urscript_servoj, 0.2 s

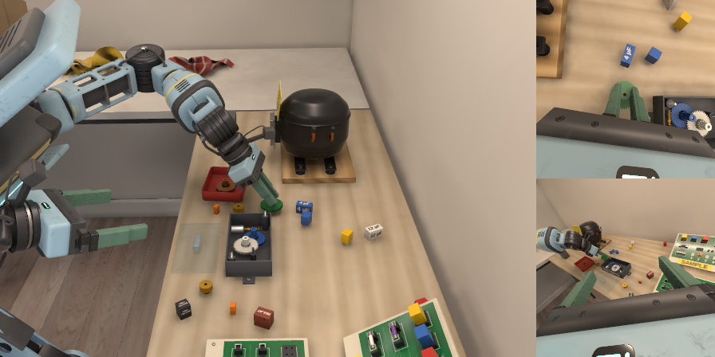R joints 103 55 -38 143 66 -63 -139, 444 -110 280, 66 69 -29, 73 -69 3, 110. L joints 136 60 -110 110 -114 59 57, 604 317 39, 56 -1 -83, -3 -100 0, 16. Torso joints 339. Base. Camera 761 -724 742, -13 84 -53, 99 15 -1
servoj([1.7978, 0.9573, -0.6603, 2.5013, 1.1593, -1.1020, -2.4292]) # right
rq_move(0) # right
servoj([2.3775, 1.0486, -1.9170, 1.9201, -1.9971, 1.0335, 0.9957]) # left
rq_move(218) # left
set_torso([0.339])
set_base([0.000, 0.000, 0.0000])

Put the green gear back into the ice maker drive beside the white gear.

servoj([1.7971, 0.9581, -0.6602, 2.5009, 1.1596, -1.1010, -2.4300]) # right
servoj([2.4645, 1.0283, -1.9062, 1.9174, -1.8957, 1.0861, 0.9416]) # left
rq_move(255) # left
